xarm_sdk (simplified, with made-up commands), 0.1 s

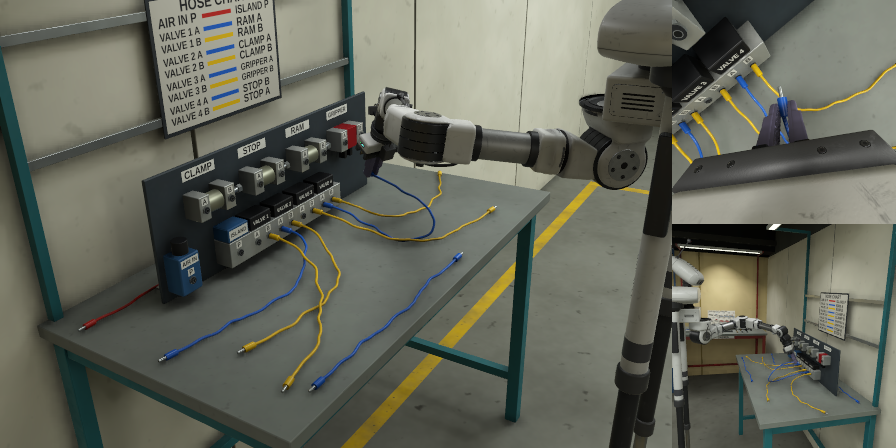R 848 -113 155, 41 -19 -89, -41 -91 1, 12. Base. Camera -54 1337 769, 53 -75 -41, -83 -56 -4
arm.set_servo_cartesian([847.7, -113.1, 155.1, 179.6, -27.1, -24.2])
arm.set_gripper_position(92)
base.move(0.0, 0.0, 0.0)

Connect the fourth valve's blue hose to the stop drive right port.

arm.set_servo_cartesian([863.7, -62.1, 168.2, 179.8, -26.6, -18.3])
arm.set_gripper_position(1)
base.move(0.0, -0.1, 0.0)
